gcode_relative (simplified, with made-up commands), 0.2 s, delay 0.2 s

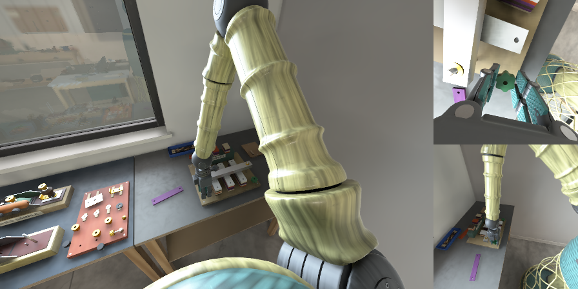R 555 -260 60, 0 0 -100, -98 19 -1, 35. Base. Camera 122 -47 758, 65 -43 -63, -55 -83 0

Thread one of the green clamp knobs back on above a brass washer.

G91 G1 X16.0 Y-4.9 Z25.1 A0.2 B0.1 C18.3 S24.9
